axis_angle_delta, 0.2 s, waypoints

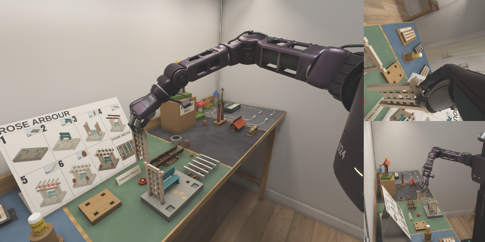R 600 -123 234, 49 -12 -87, 30 95 4, 1, tips 13 32 104, 21 46 105, 5 46 105, -9 35 47, -17 32 45. Base. Camera 281 322 471, 34 -86 -38, -94 -35 -3

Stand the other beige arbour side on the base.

position: -3.8 -4.6 0.1; rotation: 0.03 0.71 0.71 0.6; gripper: 0.0; thumb: 0.2 1.7 -0.7; index: -0.2 -0.8 -0.3; middle: 0.0 -0.9 -0.4; ring: 0.0 0.0 -0.1; little: 0.0 0.1 0.0
base: 0.0 0.0 0.0
